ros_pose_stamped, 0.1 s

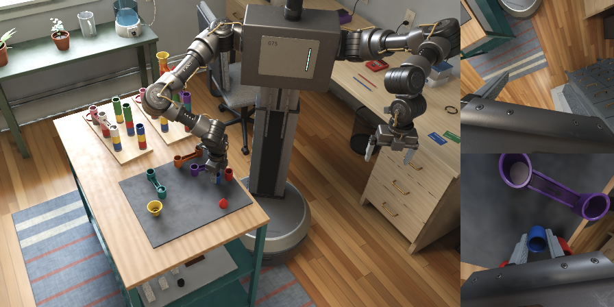R 357 -239 42, 0 0 -100, -95 31 0, 34. L 539 329 419, 1 0 -100, 0 100 0, 110. Base. Camera 1524 -93 1368, -70 -6 -71, -11 99 3
right_pose: {position: {x: 0.3575, y: -0.2386, z: 0.0419}, orientation: {x: -0.589, y: 0.808, z: 0.002, w: 0.001}}
right_gripper: {position: 0.0344}
left_pose: {position: {x: 0.5391, y: 0.3291, z: 0.4192}, orientation: {x: 0.002, y: 1.000, z: 0.001, w: 0.005}}
left_gripper: {position: 0.1100}
base: {forward: 0.0000, left: 0.0000, turn_left: 0.000}

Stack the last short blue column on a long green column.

right_pose: {position: {x: 0.3547, y: -0.2452, z: 0.0650}, orientation: {x: -0.589, y: 0.808, z: 0.002, w: 0.001}}
right_gripper: {position: 0.0251}
left_pose: {position: {x: 0.5391, y: 0.3291, z: 0.4193}, orientation: {x: 0.002, y: 1.000, z: 0.002, w: 0.005}}
base: {forward: 0.0002, left: 0.0000, turn_left: 0.000}
